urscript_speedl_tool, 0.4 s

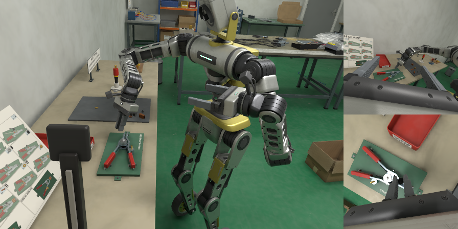R -191 567 897, -26 93 -24, -68 0 73, 15. L 108 302 689, -84 7 53, 53 -2 85, 110. Base. Camera 648, 3 48 88, 100 -6 0

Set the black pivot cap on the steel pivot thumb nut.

speedl(in_tool([0.020, -0.095, 0.027, 0.07, 0.03, -0.19]), a=5) # right
rq_move(255) # right
speedl(in_tool([0.000, 0.000, 0.000, 0.00, 0.00, 0.00]), a=5) # left
rq_move(0) # left
set_base([0.000, 0.000, 0.000])
